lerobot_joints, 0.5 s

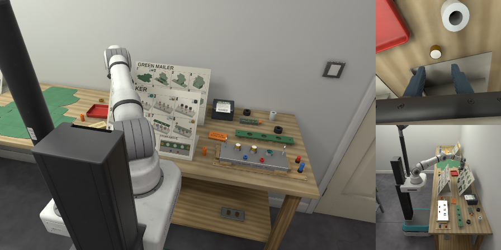R joints -30 71 43 -13 76 -46, 696 307 65, -5 -27 -96, 99 -17 0, 44. Torso joints 588. Base. Camera -433 -248 734, 81 15 -57, 20 -98 3
{"j1.pos": -29.7, "j2.pos": 71.5, "j3.pos": 43.2, "j4.pos": -12.7, "j5.pos": 76.1, "j6.pos": -46.2, "grip.pos": 40, "t1.pos": 587.9, "forward.pos": 0.0, "left.pos": 0.0, "turn_left.pos": 0.0}

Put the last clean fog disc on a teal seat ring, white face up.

{"j1.pos": -29.9, "j2.pos": 73.1, "j3.pos": 42.7, "j4.pos": -12.8, "j5.pos": 75.0, "j6.pos": -45.7, "grip.pos": 40, "t1.pos": 587.8, "forward.pos": 0.2, "left.pos": 0.0, "turn_left.pos": 0.0}
